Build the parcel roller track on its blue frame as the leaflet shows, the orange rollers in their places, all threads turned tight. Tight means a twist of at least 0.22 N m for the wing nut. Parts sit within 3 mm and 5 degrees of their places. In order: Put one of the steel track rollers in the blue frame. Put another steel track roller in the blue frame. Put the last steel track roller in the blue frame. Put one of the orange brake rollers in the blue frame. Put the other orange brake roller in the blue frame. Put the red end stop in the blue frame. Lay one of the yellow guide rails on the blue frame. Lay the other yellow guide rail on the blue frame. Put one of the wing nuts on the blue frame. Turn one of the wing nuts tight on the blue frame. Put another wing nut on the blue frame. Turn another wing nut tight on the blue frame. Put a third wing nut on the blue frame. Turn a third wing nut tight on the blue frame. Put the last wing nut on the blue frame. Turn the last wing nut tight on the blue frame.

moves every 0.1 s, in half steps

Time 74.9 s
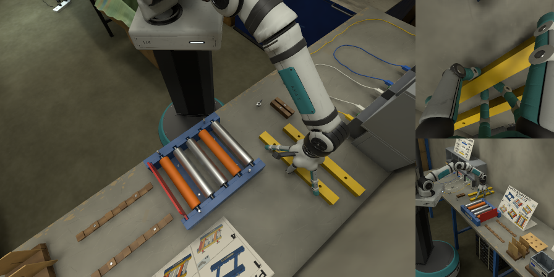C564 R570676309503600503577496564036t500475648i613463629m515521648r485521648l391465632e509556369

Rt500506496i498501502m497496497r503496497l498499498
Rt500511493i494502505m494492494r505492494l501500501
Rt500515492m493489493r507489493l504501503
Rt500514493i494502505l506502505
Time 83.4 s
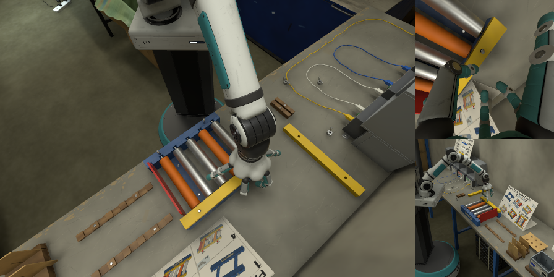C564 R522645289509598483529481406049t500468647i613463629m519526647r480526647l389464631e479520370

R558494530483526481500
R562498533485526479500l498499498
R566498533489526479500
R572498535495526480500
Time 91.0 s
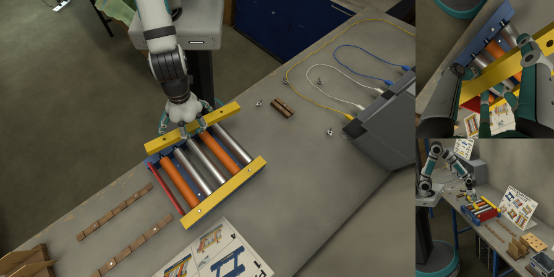C564 R474638328505600493550491414033t500475646i589471645m515519646r486520645l404469642e457497397

R419522508508470507500t500516492r501490497
R429542507504476504500
R456548505502486502500
R482544503
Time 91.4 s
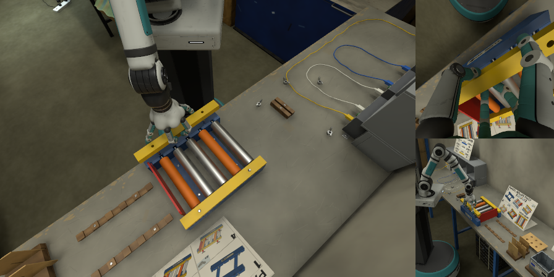C564 R462647329504600496563495422033t500475646i589471645m515519646r486520646l404469642e453499390

R496526502
hold
hold
R498498502
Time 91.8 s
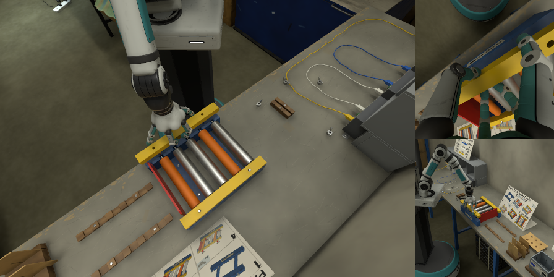C564 R461649329503600496563495422033t500475646i589471645m515519646r486520646l404469642e453501387

hold
R500500504502502502500
R502502506506502504500m499487495
R502508506
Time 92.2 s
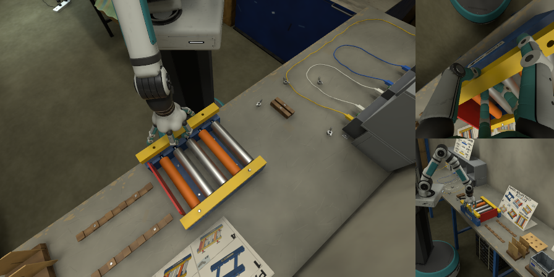C564 R462650329501600498562498422033t500475646i589471645m515519646r486520646l404469642e454502386

R500516504502502500500
R498520504
R498518502
R500520502
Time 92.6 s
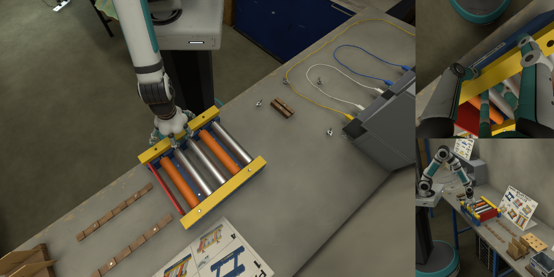C564 R462655330501600499561499421033t500475646i589471645m515519646r486520646l404469642e455504382

R500524502
R498524502
R498522502
R498514502r500490496
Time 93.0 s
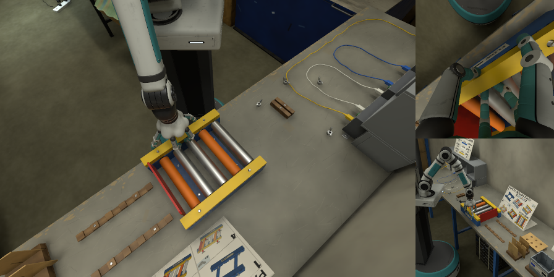C564 R462661330501600499561499421033t500475646i589471645m515519646r486520646l404469642e455507378

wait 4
Rt500514493m497491496r502493497
Rt500506498m500496499r500496499
R498496502t500499500m501500500r499500500
R498494502m501500500r499500500
Rm501501500r499501500
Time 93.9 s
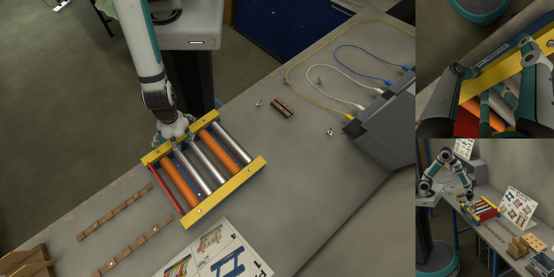C564 R462660330501600499561498421036t500473647i589471645m515520646r485521646l404469642e455507377

Rt500500499
Rt500498500i502500499m502502500r498502500l499500499
Rt500497500
hold
Rm501501500
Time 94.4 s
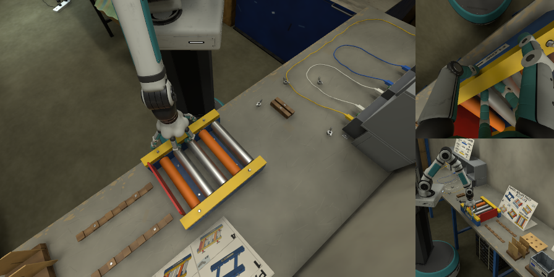C564 R462660330501600499561498421042t500470647i591471644m517522646r483523646l403469642e455507377

R500500500
R500502500
hold
hold
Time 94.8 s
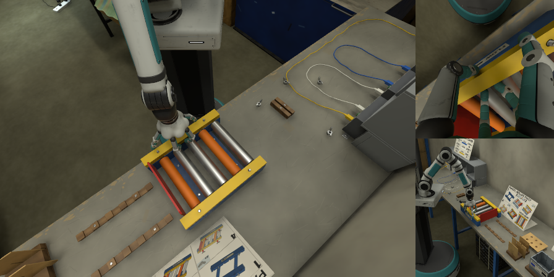C564 R462660330501600499561498421041t500470647i591471644m516522645r483523646l403469641e455508377

R498478502m502502501
R502454504500498500500t500502500i522493485m501502502r501500501l484494488
R523438516498494500500t500506500m498498501r503497501
R548438528498490500500
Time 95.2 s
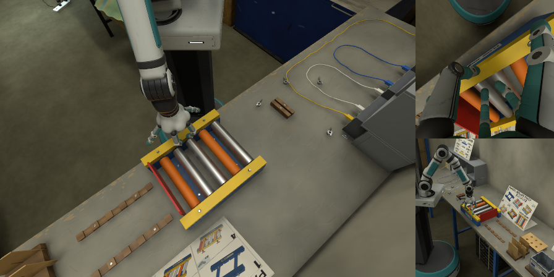C564 R466651331501600498564498423039t500473647i609465632m516522647r484522647l390464632e456503384

R569454539494484500500t500502499m499499499r501498499
R583474546492478497500t500506497i499500501m496495497r504494497l501500501
R589488551488478495500t500501500i501499500m499499500r501498500l499500499
R591494551486482493500t500505499i499500501m497496499r503496499l501501501
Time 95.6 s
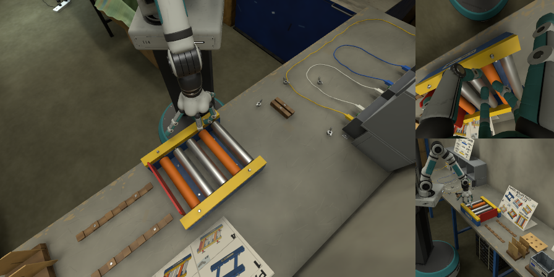C564 R484646341504600491574491434030t500477646i613463629m514519646r487518646l388464630e461497396

R591496551487484491500t500508497i495502504m496494498r504494497l503501503
R591498551487484489500t500499501i500500499m500500501r499502501l499500499
R591500551487484487500
R591500551489484487500i503499497l498499498
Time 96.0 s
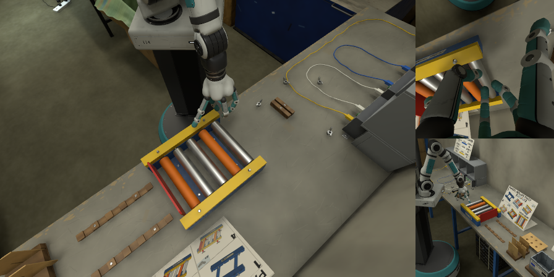C564 R504645351512598482580480444029t500478646i608465634m513518646r487518646l390464632e467496403

R591500551491484487500l497499497
R591500551493482487500t500499500
R593498551497482490500l498499498
R595498551499484492500
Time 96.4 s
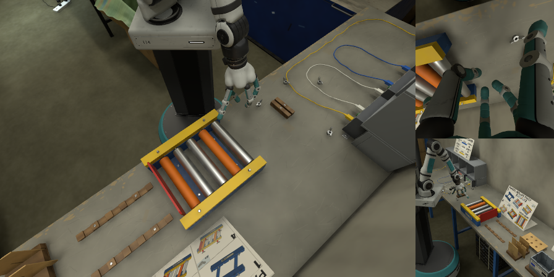C564 R525645362521596480585472456031t500476646i606466636m514519647r486520647l388464630e473496407

R595500551500484494500i505498496
R595500551502484494500
R595500551502484496500
R595498549502484496500i504499497
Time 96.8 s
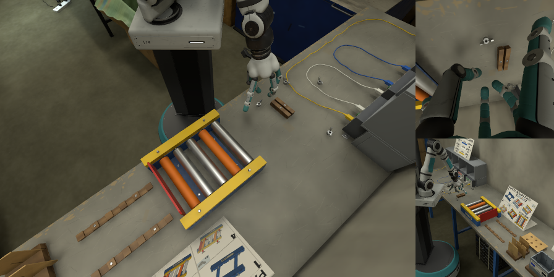C564 R545646372526595483589470466031t500476646i609464633m514519647r486520647l387463629e482498410

R593498549502482498500i504499496
R593500551504484500500
R593500551506484504500
R593498549505484508500
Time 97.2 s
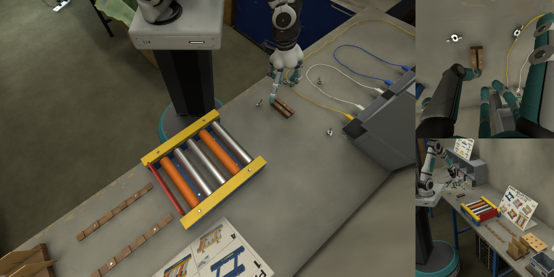C564 R566646383525596489593473476031t500476646i612464630m514519647r486520647l387463629e492503412

R593498547505484512500
R593498547507484515500
R593498547507484517500
R593498547507484519500
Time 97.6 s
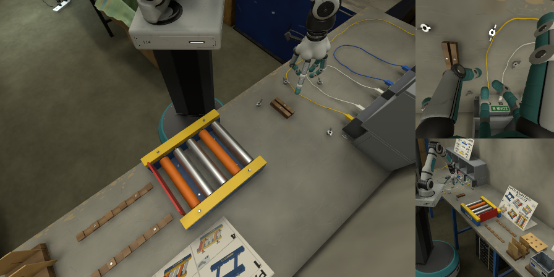C564 R586646394514599496598486487031t500476646i612463629m514519647r486520647l387463629e505511415

R593502547505482518500
R593508547503482516500
R589522547503480512500
R581536544503480510500
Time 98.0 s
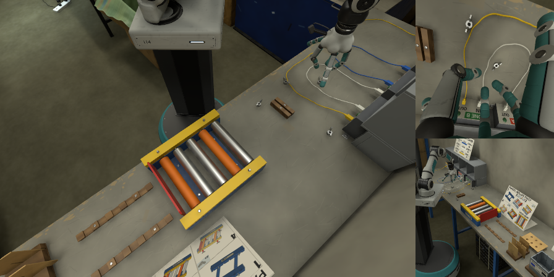C564 R606649404501600499600499501031t500476646i612463629m514519647r486520647l387463629e520526418

R562556533502482506500
R543570521500484500500
R519564509500488498500
R504548504500492498500
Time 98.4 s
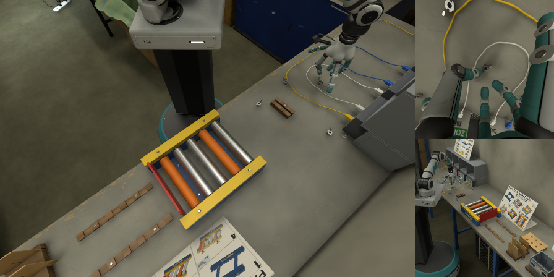C564 R614663408499600500599501512031t500476646i612463629m514519647r486520647l387463629e530543420

R498524500500496498500
R498506500500498498500
hold
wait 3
R496498498
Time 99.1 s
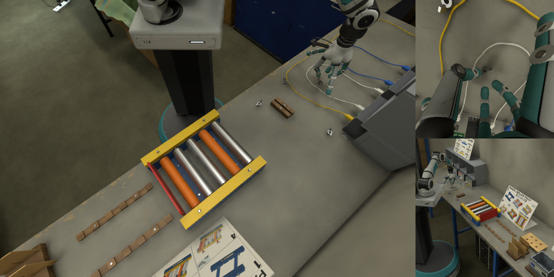C564 R614665408500600500599500513031t500476646i612463629m514519647r486520647l387463629e530545420

hold
hold
hold
R500516500
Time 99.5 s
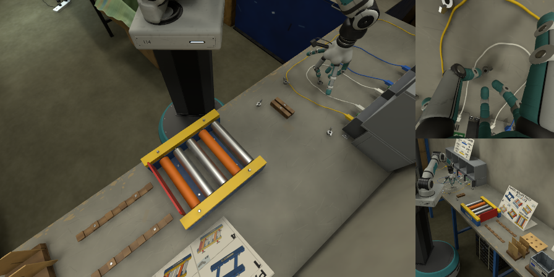C564 R614665408500600500599500513031t500476646i612463629m514519647r486520647l387463629e530544419

R500536500
R498542500
R500538498
R498532500
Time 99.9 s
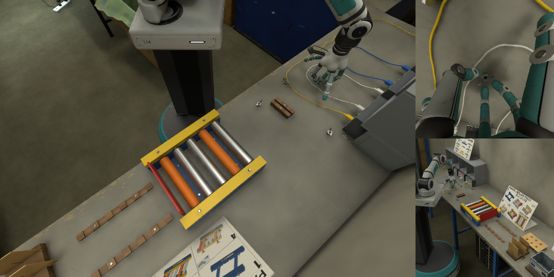C564 R615675408500600500599501513031t500476646i612463629m514519647r486520647l387463629e533550419

R498524500t500501500m499499500r501498500
R498514500t500505500m497496500r503495500
Rt500508500m495493500r505492500
Rt500511500m494491500r507491500
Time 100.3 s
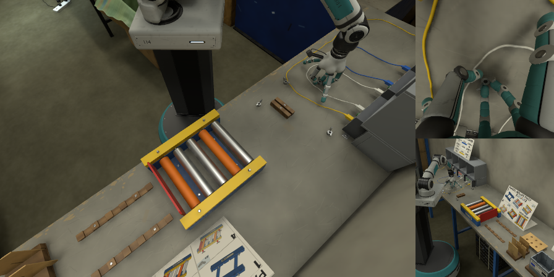C564 R615677408500600500599500513020t500482647i612463629m511515647r489515647l387463629e533553419

Rt500505500m497495500r504495500
Rt500503500m498497499r503496499
Rt500504497i499500501m497496497r502497497l501501501
Rt500508495i496501504m495493495r504494495l504501504
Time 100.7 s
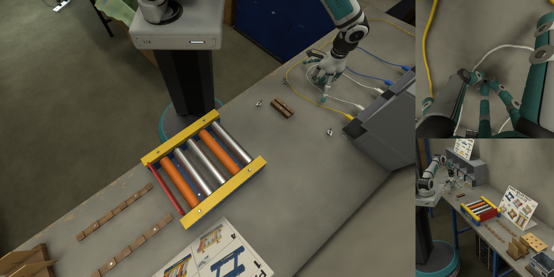C564 R615677408500600500599500513014t500485647i612463630m509512647r492511647l388464630e533553419

Rt500511493i494502505m494491494r506492494l507502506
R496496500i494502505
R496476500500498500500t500507496i494502505m497494496r503496497l506502505
R498450500i494502505l506502505
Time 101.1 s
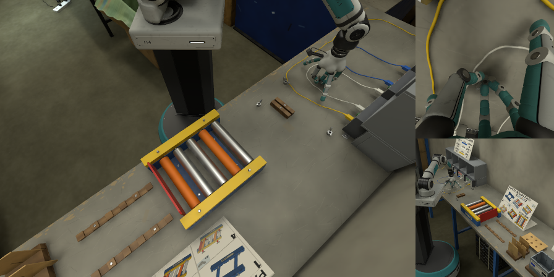C564 R614674408500600500599500514013t500485646i605466636m509512647r492511646l394466636e533552419

R496422496500496500500i494502504l506502505
R489408489500492500500i494502504r503496498l506502504
R480402476500490498500i494502504r504496498l503501502
R468406466500488498500i493502504r503496498
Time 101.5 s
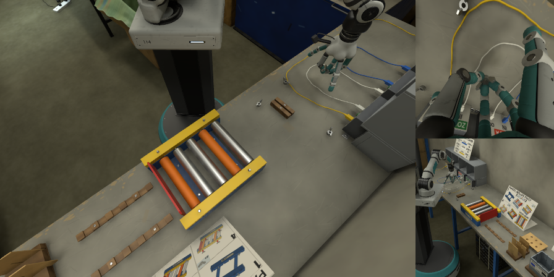C564 R611655404501600500598499520013t500485646i598468641m509512646r492511646l401467640e527538418

R457420451498488494500m496493496r504495497l503501502
R446438438497490488500t500509496m496492496
R437458427493490483500t500507496i496502502m497493496
R431476423491490479500i496502502r503496497
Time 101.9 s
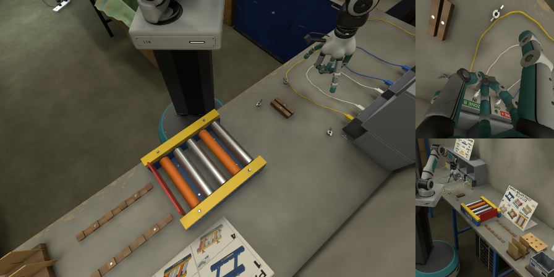C564 R600643390512599497595490528013t500486646i592470644m509512646r492511646l403468642e515521414

R429490423490492477500i496502502
R430496421485492479500
R432498421485492481500
R431498423485494485500
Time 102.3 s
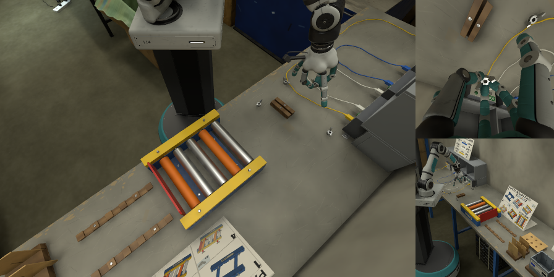C564 R586643373528595489591478535013t500485646i589471645m509512646r492511646l403468642e503511409

R430498421486494493500
R432498421488494499500
R434498421490494501500
R434498421490494505500t500508495m496492496
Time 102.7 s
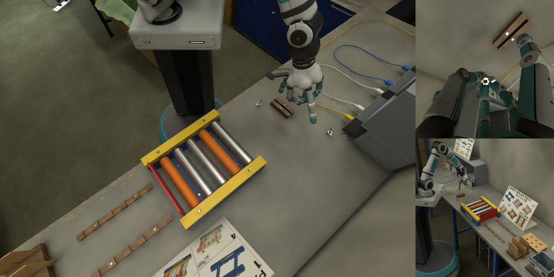C564 R571643355530594482589480542013t500485646i589471645m509512646r492511646l403468642e495508403

R432498421491494507500
R432498421491494507500t500509495r503495497
R432498421493494510500t500510495m495491495r504494497
R432498421499494514500
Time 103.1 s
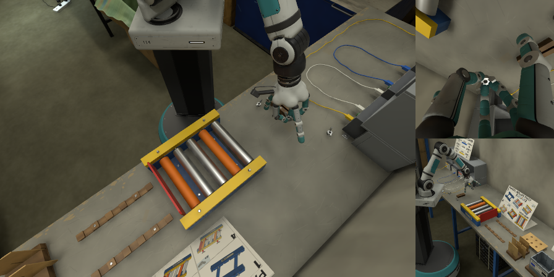C564 R556643337524595479587488547013t500486646i589471645m509512646r492511646l403468642e490507396

R434498421505494518500
R436496419509494521500m495490494
R434498419511492521500
R434498419513492521500
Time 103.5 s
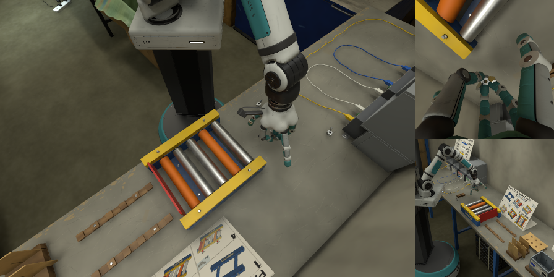C564 R542643320511599488586497552012t500486646i589471645m509512646r492511646l404468642e487511387

R434498421515492519500
R434500421515490517500
R435504423513492511500
R443510432508492507500t500509495m496492495r503496497
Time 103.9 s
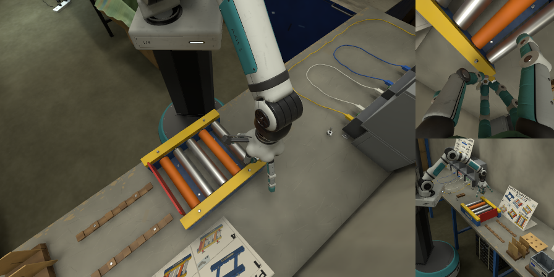C564 R528644302501600499582500557012t500486646i589471645m509512646r492511646l404468642e484519375

R461520455504494504500t500508496m497492496r503497498
R479526480
R492516495t501507496m497493496r502497498
Rm496493496
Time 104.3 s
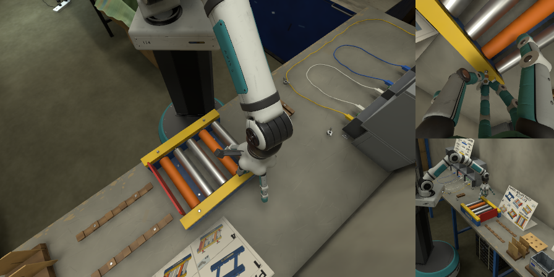C564 R524648298500600500581500559013t500486646i589471645m510512647r493511646l404468642e483524369

R498498502
hold
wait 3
R500496504
hold
